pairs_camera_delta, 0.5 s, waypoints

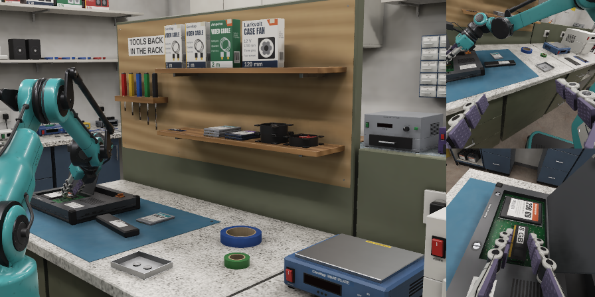R -505 140 1713, -52 57 64, 72 -12 69, 29. L -695 73 1306, 94 29 20, 26 -22 -94, 116. Camera 471, -1 -99 -16

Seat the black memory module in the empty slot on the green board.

R: position x=-1 y=+7 z=+0 grip=-29 | L: position x=+0 y=+0 z=+0 rotation rx=+0.1 ry=+0.0 rz=+0.0
